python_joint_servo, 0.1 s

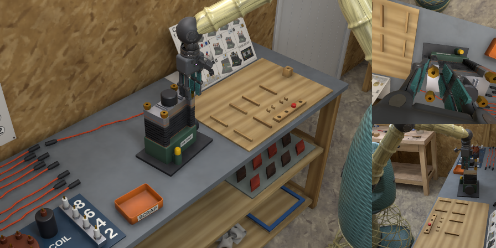R joints 145 9 33 92 -28 -64 58, 758 -22 242, 0 0 -100, 35 94 0, 34. Torso joints 503. Camera 92 1217 1197, 38 -69 -62, -88 -48 -1
arm.servo_j([2.524, 0.149, 0.581, 1.598, -0.488, -1.119, 1.008])
arm.gripper.move(0.034)
torso.move(0.503)

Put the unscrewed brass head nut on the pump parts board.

arm.servo_j([2.543, 0.123, 0.544, 1.599, -0.438, -1.104, 1.162])
arm.gripper.move(0.000)
torso.move(0.502)
